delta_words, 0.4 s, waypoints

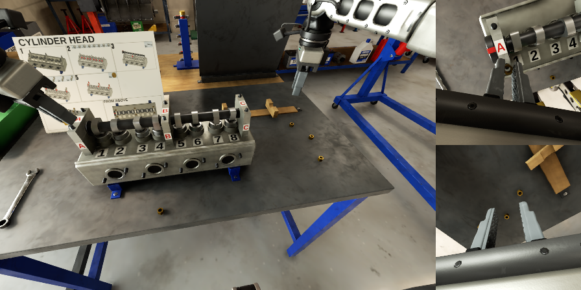R 237 272 500, 0 100 -1, 26 1 97, 32. L -300 215 284, 12 94 32, 94 0 -35, 12. Base. Head -9 46. Camera 433, 0 72 69, 100 0 0

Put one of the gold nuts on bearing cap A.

R right 38 down 109 away 17 cw 5 L right 0 tipaway 0 close 12 B500500500
